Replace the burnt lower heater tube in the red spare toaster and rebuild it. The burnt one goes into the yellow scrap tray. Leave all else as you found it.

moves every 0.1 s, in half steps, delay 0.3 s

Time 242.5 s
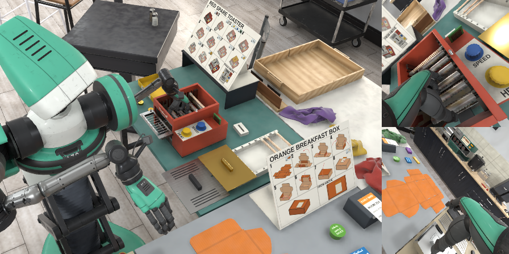C543 R489734419500600499582500442096t515488623i521606624m504606625r487607622l472604602e392706399 L504801598475595484419470449059t515503625i515401625m506456574r490460566l479461559e426783561

L507494504484500525500i501508501e520456562
L505494503484500525500e520456558
L502496501i502509501e512464541
L498498499494500510500e501476524
Li501505501
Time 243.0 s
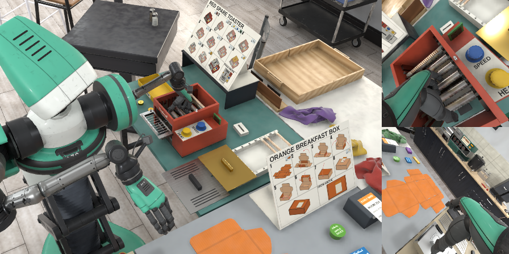C543 R489734419500600499582500442096t515488623i521606624m504606625r487607622l472604602e392707399 L505798598459587474426451454059t515503625i514400625m506456574r490460566l479461559e432776574

hold
Li500504501
Li500504501
L498498499
Lt500496500i500503501
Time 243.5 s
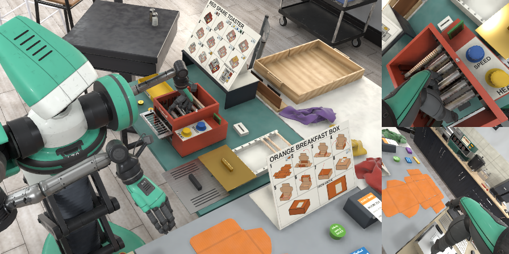C543 R490734419500600499582500442096t515488623i521606624m504606625r487607622l472604602e392706399 L505797598454584471429445455057t515503625i515405625m506456574r490460566l479461559e433771580

L498500499502500497500i500501500e489490502
L500500500503500495500i500501500e483488504
L500500500504500493500t500497500i501500500
L502502501504500493500i500505501
L502500501504500493500t500492501i500511502m500500497r500499498l500499498
L502502501504500493500t500490501i500513502r500500497l501500497
